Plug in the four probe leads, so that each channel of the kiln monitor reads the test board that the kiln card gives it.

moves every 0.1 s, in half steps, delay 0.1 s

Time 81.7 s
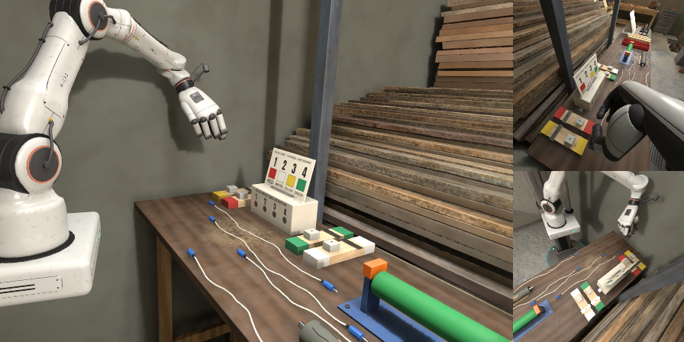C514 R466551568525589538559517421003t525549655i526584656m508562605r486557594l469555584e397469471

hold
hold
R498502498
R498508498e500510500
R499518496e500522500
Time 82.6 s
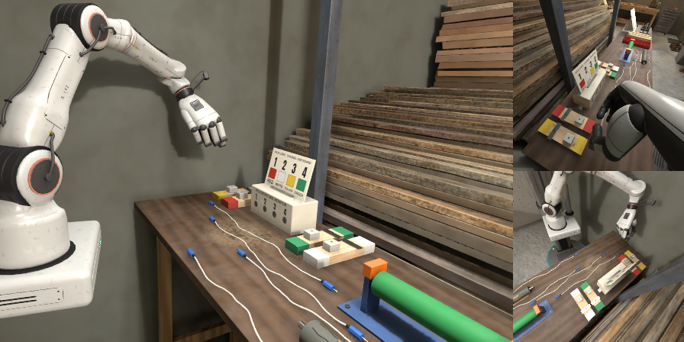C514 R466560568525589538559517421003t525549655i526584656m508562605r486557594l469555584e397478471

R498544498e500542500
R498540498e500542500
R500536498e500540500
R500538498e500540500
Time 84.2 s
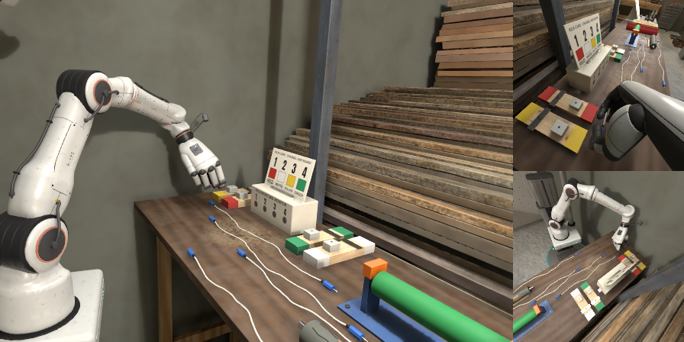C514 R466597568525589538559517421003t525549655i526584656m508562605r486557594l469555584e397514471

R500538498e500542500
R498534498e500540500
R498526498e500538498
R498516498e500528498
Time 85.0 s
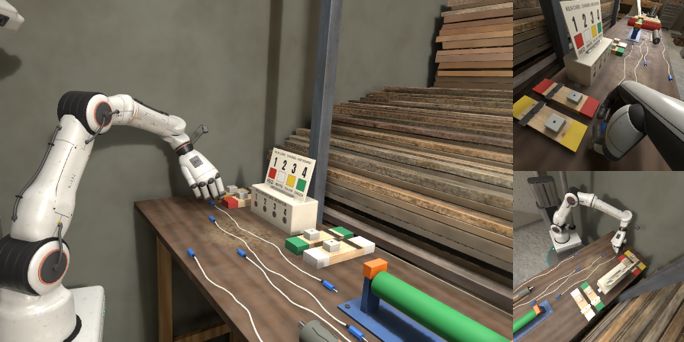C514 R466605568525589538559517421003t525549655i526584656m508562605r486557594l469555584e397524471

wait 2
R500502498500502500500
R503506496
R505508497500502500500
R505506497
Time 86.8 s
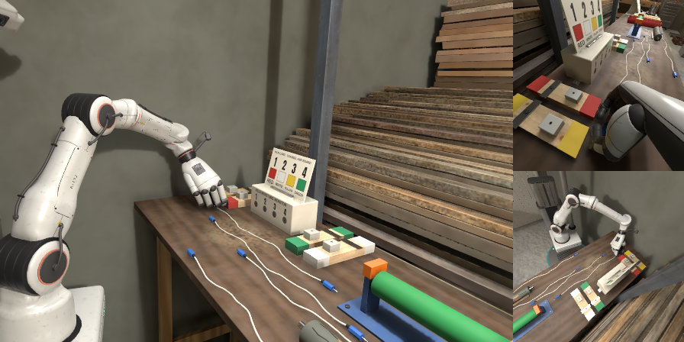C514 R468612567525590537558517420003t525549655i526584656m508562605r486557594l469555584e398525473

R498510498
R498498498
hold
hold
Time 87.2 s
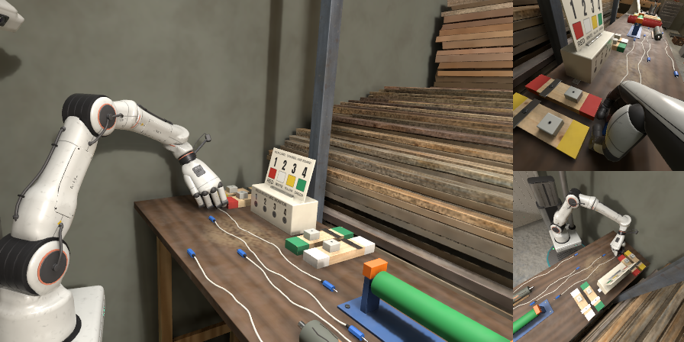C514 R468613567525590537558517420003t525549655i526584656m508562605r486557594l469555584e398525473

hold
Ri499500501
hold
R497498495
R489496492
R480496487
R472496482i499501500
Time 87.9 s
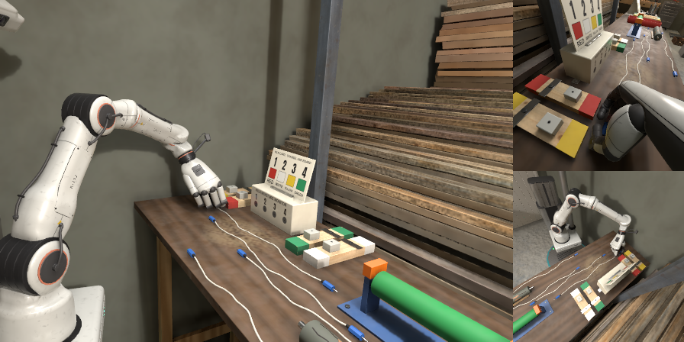C514 R467612566525590537558517420003t525549655i526584657m508562605r486557594l469555584e397524471

R469496479i501500500
R468498481
R472498482t499501500
R478498485
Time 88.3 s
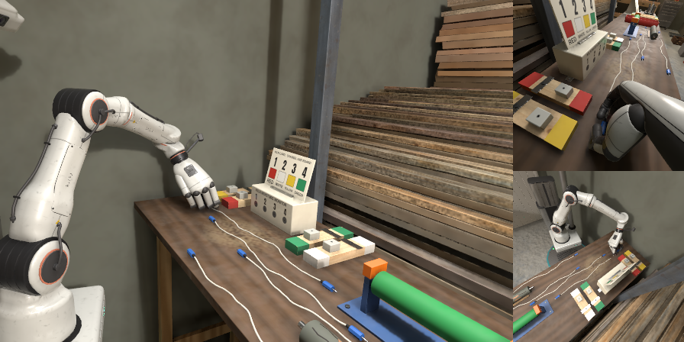C514 R461612563525589537558517420003t525549655i526584657m508562605r486557594l469555584e395522468

R485494490
R496484497i499500500m501500500
R504478501
hold
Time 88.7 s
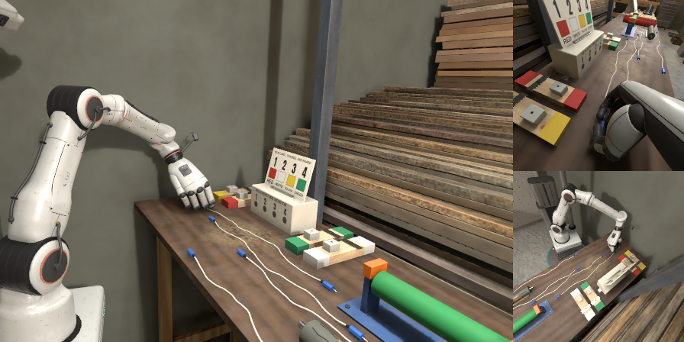C514 R458610561525589537558517420002t524550655i526584657m508562605r486557594l469555584e393521466

R500496498
hold
hold
R501492496500494502500t500496500i499503500
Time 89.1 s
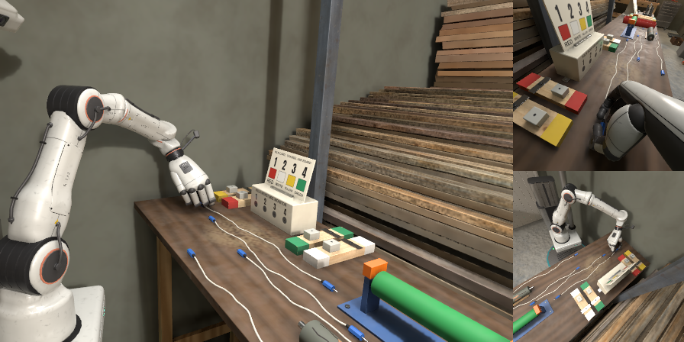C514 R458609561525590537558517420002t524550655i526584657m509562605r486557594l469555584e393521466

R499486496497486504500t500497500i499502500
R499480492497472508500t501494500i499506499
R499480490496460512500t501499500i500501500
R500482488498452514500t500495500i499506500
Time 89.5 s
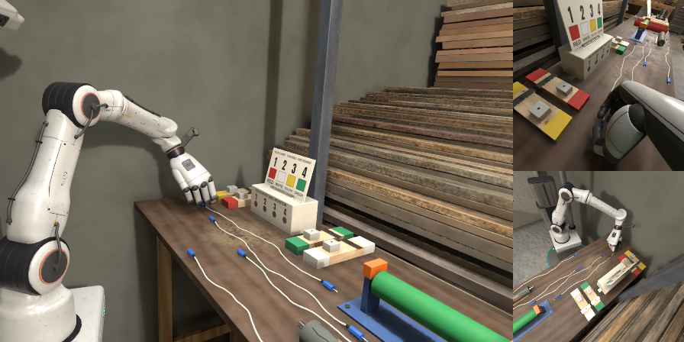C514 R458606560512592538571519433009t525545655i525589657m509562605r486557594l469555584e393518459

R497486490498448514500t500499500i500501500
R497488490501448510500t499494500i499505500
R497490490503448507500t500499500i500501500
R497492490507446505500t500495500i499504500
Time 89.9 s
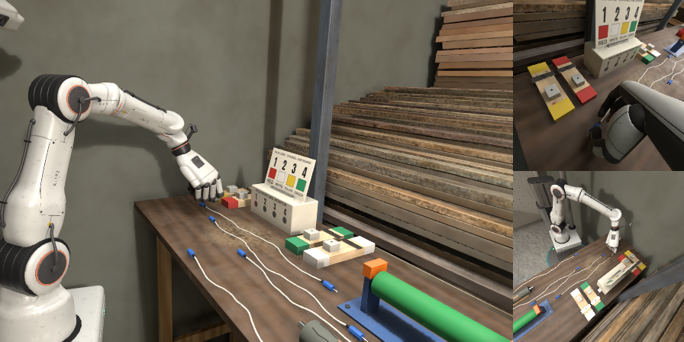C514 R456604559489592538590525465015t524541655i524592657m509562605r486557594l469555584e392514449

R497494490510446503500
R497496490510446499500
R495496489511446495500
R495498489513450492500
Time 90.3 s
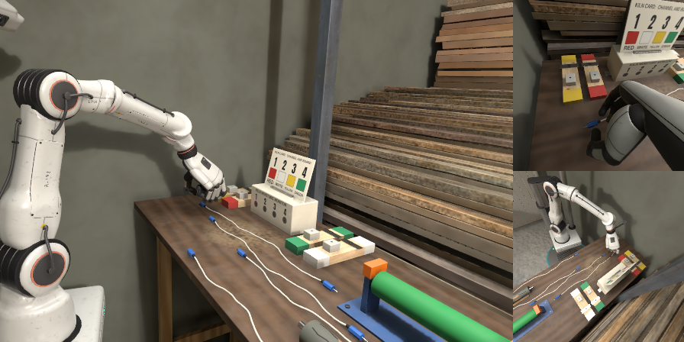C514 R454604557473590535596526507019t524538655i524595657m509562605r486557594l469555584e391512440

R495498491516452490500
R493500491514454488500
R493502491514456486500
R495504493513460482500
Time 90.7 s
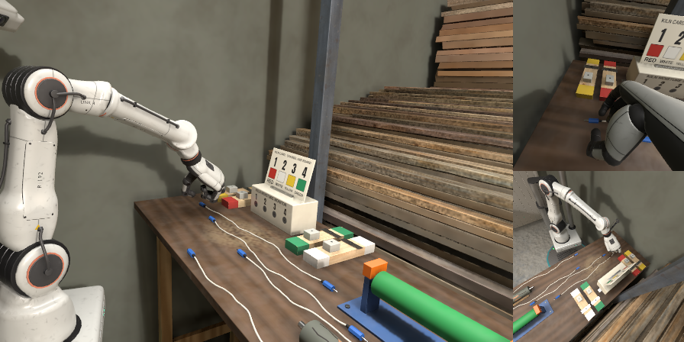C514 R452604556469589533591517539019t524538655i524595657m509562605r486557594l469555584e390511436

R497506493513462480500
R497508495510470483500
R499506496506480489500
R498504498503490492500
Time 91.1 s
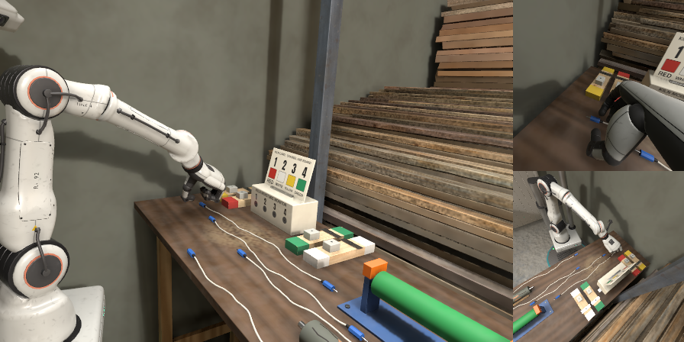C514 R452606555472591532578501563019t524538655i524595657m509562605r486557594l469555584e389511434

hold
R498500498502500500500
hold
R500498498
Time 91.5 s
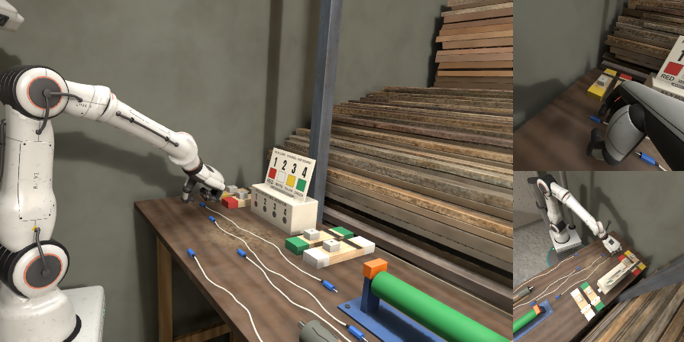C514 R452607555473591532577500564019t524538655i524595657m509562605r486557594l469555584e389511433

hold
R500500500t500501500i500499500
R502502502500504500500
R503506505500506500500t500503500i500498500
R501506504500506500500
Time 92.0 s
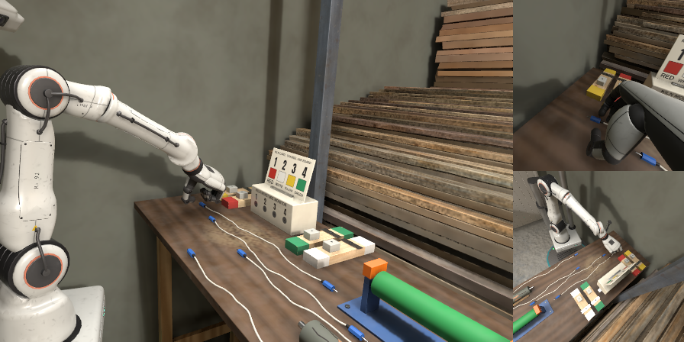C514 R452607556474591533578500563018t524538655i524594657m509562605r486557594l469555584e389511434

R502508502500506500500t500500499i500499499
R502508502500506500500t500502499i501497498m500500498r500500498l501500499
R503508505500506500500t500501500i500497500m500500501r500500499l501500500
R503506505500506500500t500499500i500499500m500500501
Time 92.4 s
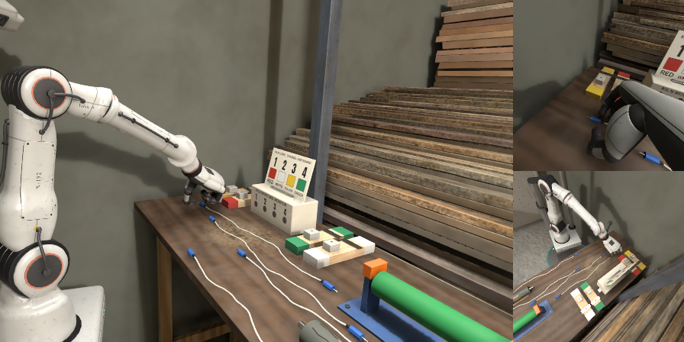C514 R453609557475591534581500559014t524541654i525592656m509562604r486557593l470555584e390511435

R504506503500506498500t500502500i500498500m500500499r500500499l500500499
R502506502500506498500t500499500i500499500m500501500r500500501l500500501
R501506504500506500500t500502499i500497499m500500499r500501500l501500500
R501506504500506500500t500501500i500499500m500500501r500500501l500500501
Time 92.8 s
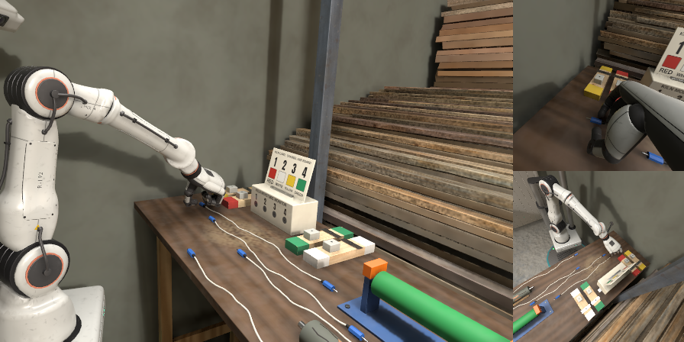C514 R453611558477591535583500556014t524541654i525591656m509562604r486557593l470555584e390511436

R504506503
R504508503500502500500t500503500i500497499m500500498r500500497l500500498
R504508503500502500500t500500501i500499500m500500501r499500500l501500500
R504508501t500502499i500497499m500500499r500500499l501500499
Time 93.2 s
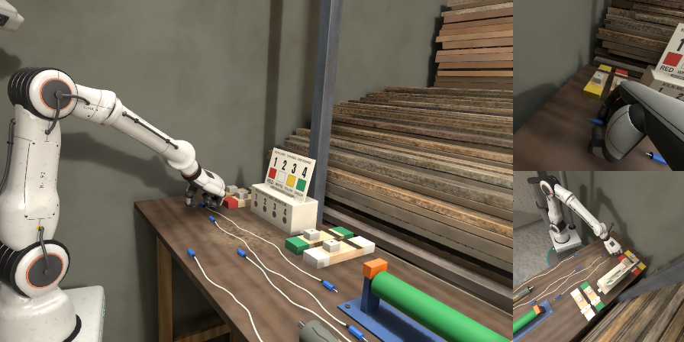C514 R454613560478591535585500553010t524543654i525589656m509561603r486557592l470555583e391512438

R504508501t500500501i500501501m500500502r500500502l500500501
R504508501l500500501
R500498498
Ri500502501
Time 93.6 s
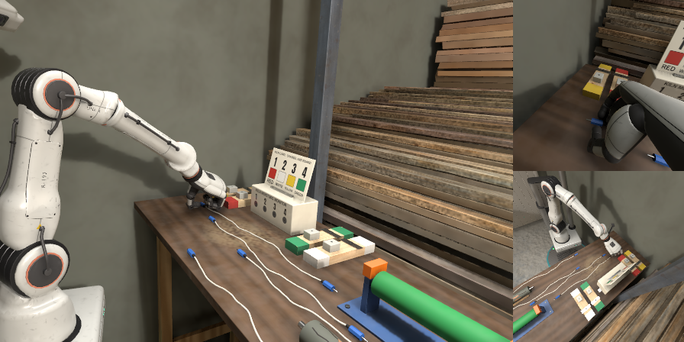C514 R455614560478591535585500553010t525544655i525589656m509561605r486557594l470555585e392512439

hold
hold
R498500498i499500500
Rt499499500
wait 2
R499502496t500501500i500498500
Rt500505500i501495500
hold
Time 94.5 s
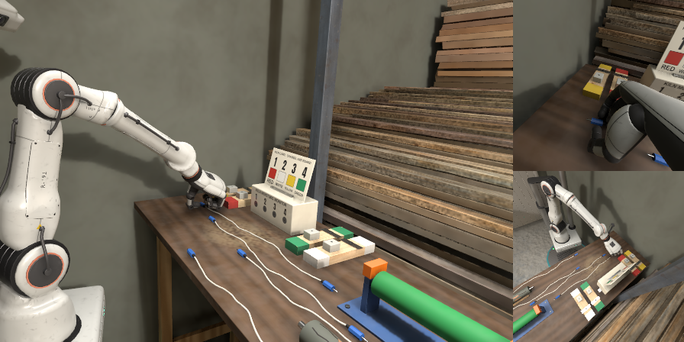C514 R455614560478591535585500553010t525544654i525589656m509561605r486557594l470555585e392512439

Ri501495500
Ri500495500
Rt499502500i500495500
Rt499502500i500495500
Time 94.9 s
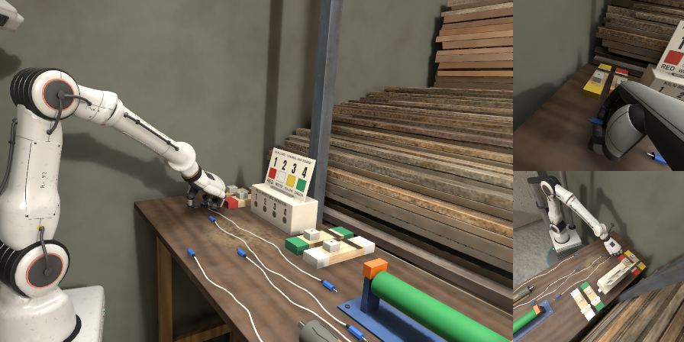C514 R455614560478591535585500553003t525548654i526583657m509561605r486557594l470555585e392512439

Rt499503500i500495500
Rt500499500i500499500
Rt500501499i500498498m500501499r500500499l501500499
Rt500504498i501497497m500500496r500500496l501501496
Rt500505498i501495497m500499495
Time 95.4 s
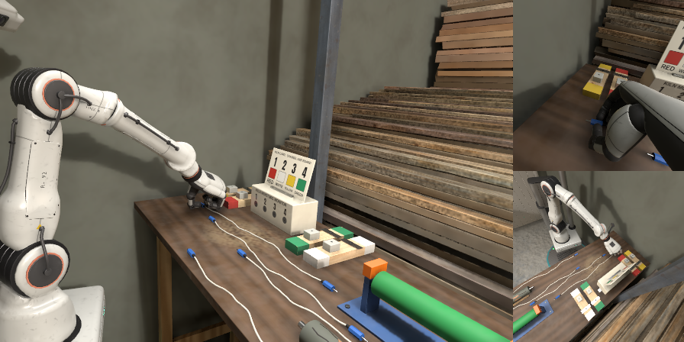C514 R455614560478591535585500553001t525549654i526580656m509562605r486557594l470555584e392512439

Ri501496498m500500495r500500496l501501496
Rt500505499i501495499m500500495r500500496l501501496
Rm500500495r500500496
Rm500500496r500501496l500501497
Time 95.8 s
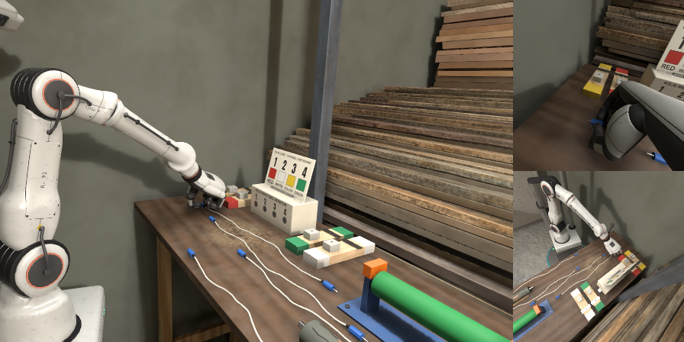C514 R455614560478591535585500553000t525550654i526579656m509562598r486557588l470557579e392512439

Rt500506498i500495498m500500496r500501496l500501497
Rt500507498i500494497m500500496r500501496l500501497
R502492498t500509497i501492496m500500496r499501496l500501497
R503482494500502500500m500501497l500501497
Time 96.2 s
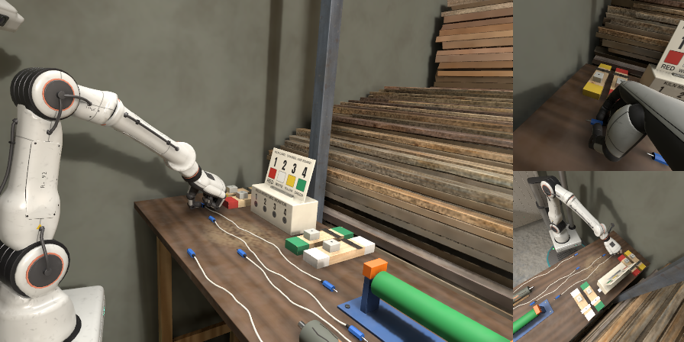C514 R455614560478591535585500553000t525550654i526579656m509561593r486558583l470558575e392512439

R510460485500510502500t501507497i501494497m500502498r499501497
R518438470497518506500t501504499i501496499m500502498r500502498
R531428454495528509500t501505498i501495498
R543426439492540511500r500502499
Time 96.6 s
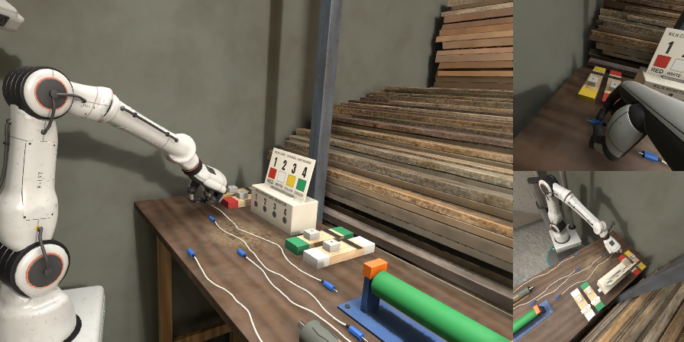C514 R457607557479591536588502547000t525551654i526579657m509563590r486559580l469559573e389511435

R553434429490548511500t500507497i501493496
R555446425489548508500i501492496
R557462423489550506500t501509496
R557472423489552505500i502492496
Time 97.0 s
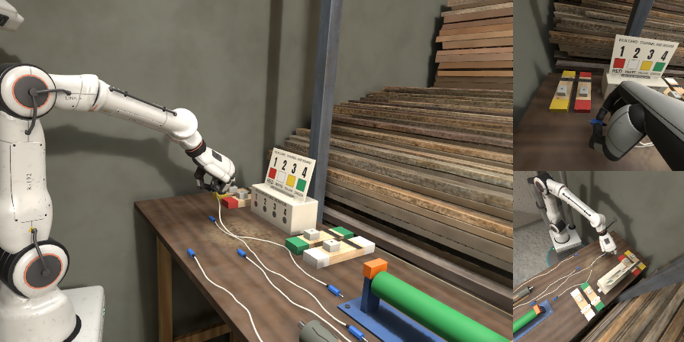C514 R469592540485591538599512511000t525550654i526579657m509564589r486560579l469559572e384510428

R559488426490554503500t501510496i502491496
R559498428492554501500
R556510431492554497500
R556518435493554495500
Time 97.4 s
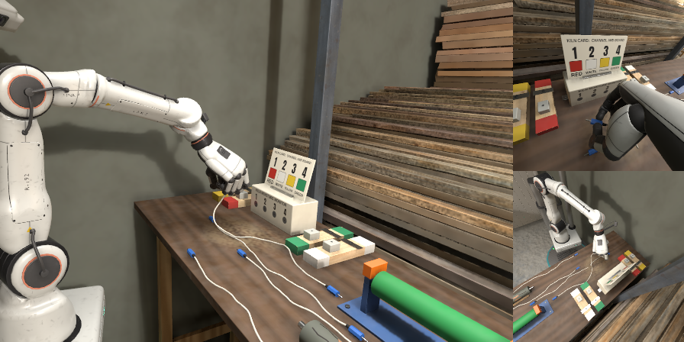C514 R482590524498593537594514470000t525551655i527579657m509564589r486560579l469559572e385510428

R557528440493552493500
R559536440493552491500
R558542446495552489500
R560546450496554487500
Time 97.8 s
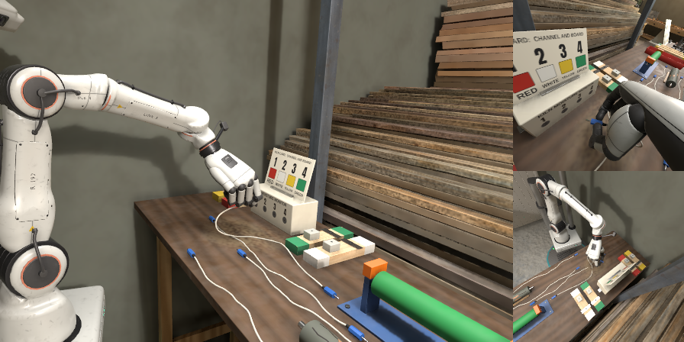C514 R496596511517594531576508435000t525551655i527579657m509564589r486560579l469559572e391511435

R558544462498548488500
R558538476498542488500
R546528488497528490500
R529516496499514494500
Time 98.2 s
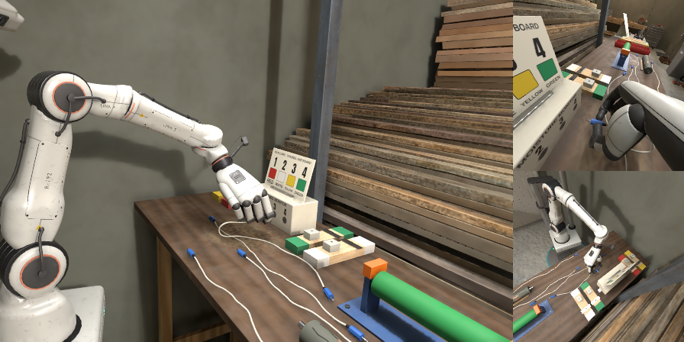C514 R508603504532592523553502415000t525551655i527579657m509564589r486560579l469559572e399514443

R514504498t500509496
R504500499500502498500t500506498i500494497
Rt500504498i500495498
hold
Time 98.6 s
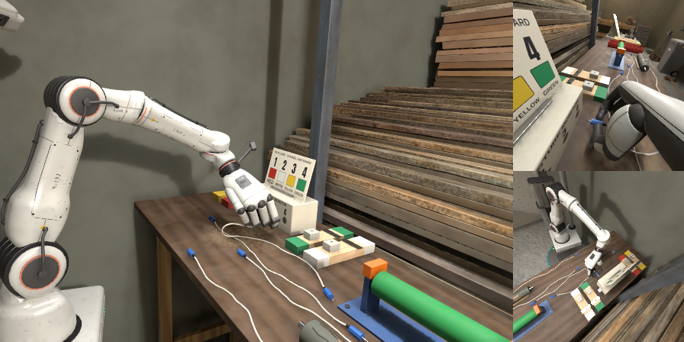C514 R512606503537591520548500412000t525551655i526579657m509564589r486560579l469559572e402515447

Rt500505498m500500501r500500501l500500501
R502498498500502500500t501508497i502492496
R506498501498504500500t501510496i502490495
R508498501498504500500r499501499l501500500
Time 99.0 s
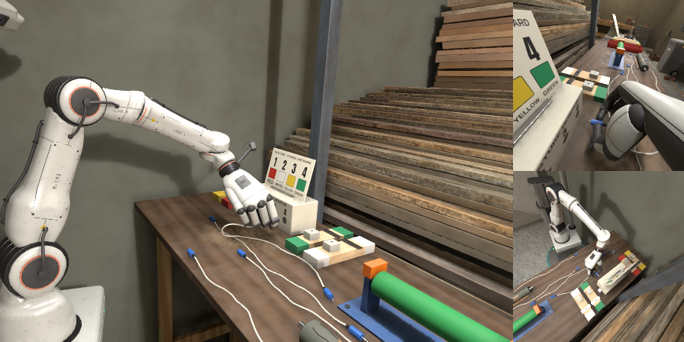C514 R513606503537591519547500412000t524551655i526579657m509564590r486560580l469559573e403516448

R508498501500504500500m500500499l501500499
R506498501500506500500
R506496501500506498500
R508498501500504498500
